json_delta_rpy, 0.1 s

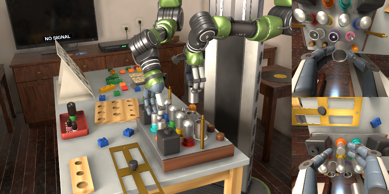R 473 -94 154, -1 0 -100, -59 -81 0, 36, tips 0 -27 145, 12 26 147, -12 26 146. L 303 -28 198, 1 1 -100, -67 -74 -1, 27, tips 0 23 145, 12 -21 146, -12 -22 145. Base. Camera 1225 349 570, -78 -50 -38, -52 85 -6

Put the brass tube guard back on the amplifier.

{"right": {"position": {"x": 22.6, "y": -2.7, "z": -7.5}, "rotation": {"roll": 0.1, "pitch": -0.1, "yaw": -0.8}}, "left": {"position": {"x": -2.5, "y": -8.6, "z": -12.2}, "grip": 0.09}}
